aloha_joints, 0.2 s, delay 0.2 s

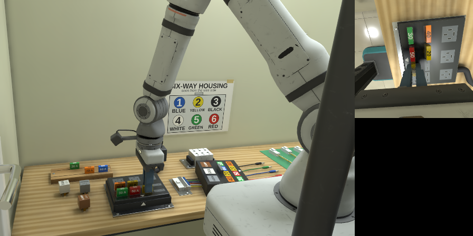R joints -42 36 128 0 17 -48, 360 274 54, 0 0 -100, 100 1 0, 8. Torso joints 547. Base. Camera -356 488 488, 89 -36 -30, -35 -93 7
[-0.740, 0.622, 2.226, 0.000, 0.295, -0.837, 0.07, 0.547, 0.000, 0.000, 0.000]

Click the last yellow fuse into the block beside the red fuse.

[-0.740, 0.620, 2.227, 0.002, 0.297, -0.838, 0.21, 0.548, 0.000, 0.000, 0.000]
